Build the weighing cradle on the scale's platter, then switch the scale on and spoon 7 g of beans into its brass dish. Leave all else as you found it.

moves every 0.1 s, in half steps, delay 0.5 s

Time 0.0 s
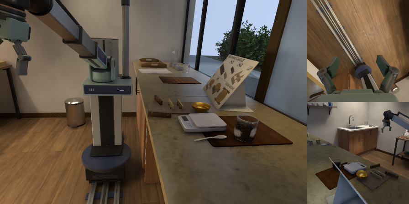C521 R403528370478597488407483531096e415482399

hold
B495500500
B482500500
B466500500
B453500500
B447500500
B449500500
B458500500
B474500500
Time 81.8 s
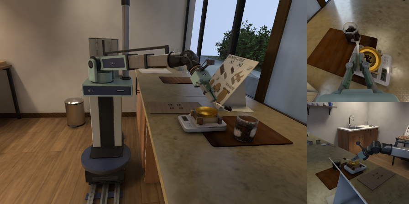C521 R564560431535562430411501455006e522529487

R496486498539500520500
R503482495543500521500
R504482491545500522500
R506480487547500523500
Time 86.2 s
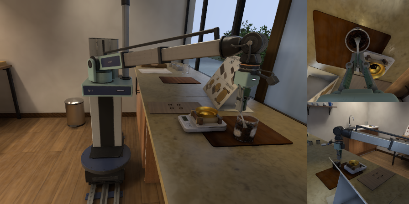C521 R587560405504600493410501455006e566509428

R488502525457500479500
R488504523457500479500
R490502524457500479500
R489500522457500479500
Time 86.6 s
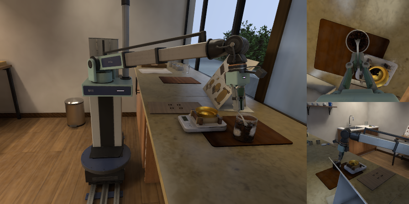C521 R586560409516594470411501455006e557512445

R489498522461500480500
R491496518468500484500
R495496515477498488500
R498498508486498493500
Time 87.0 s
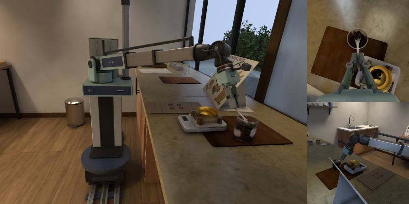C521 R584560412526581448411500455006e549520460

hold
R500500500496500498500
hold
hold
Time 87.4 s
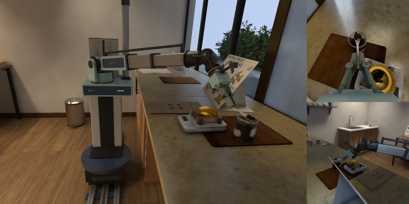C521 R582560416534566433411500455006e543527470

hold
R490500506
R479500516
R457500532
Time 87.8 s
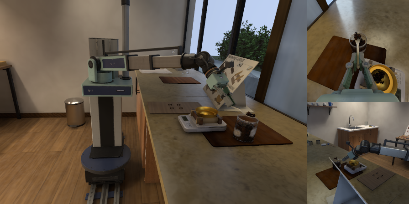C521 R582560416536562430411500455006e542528472

R439500546502500501500
R427500557
R420500563
R419502565
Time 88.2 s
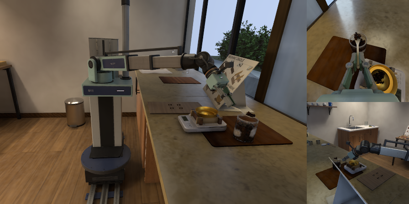C521 R581560417536562430411500455006e541528473

R416502566502500501500
R417502564
R421502561504500502500
R435498550511500505500
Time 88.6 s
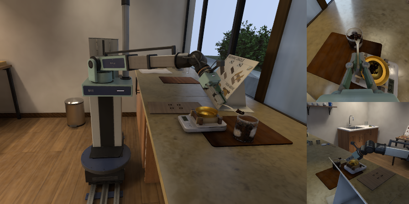C521 R572560424536562430411500455006e531528481

R453494537518500509500
R473490518528500516500
R488488505535500520500
R499486497541500520500
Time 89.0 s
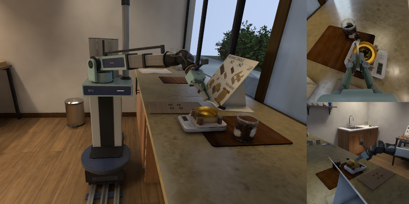C521 R558560435536563431411500455006e517528491

R504482493543500521500
R505482489545500522500
R506480487545500522500
R508482484545500522500
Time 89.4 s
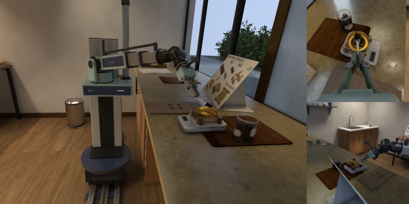C521 R551559440532571437411500455006e514522490

R510480480543500521500
R512478477543500521500
R512478475545500522500
R512478475543500521500
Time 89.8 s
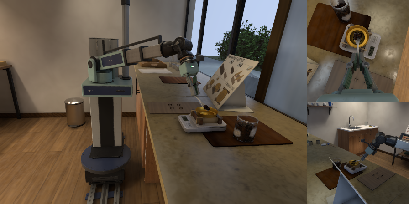C521 R551556439522587456411500455006e521512478

R512478475541500520500
R510482480534500517500
R507488486525500512500
R504494491514500507500
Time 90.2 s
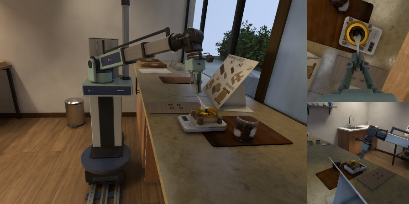C521 R553553436511597479411501455006e530504463

hold
hold
hold
R496502507496500498500
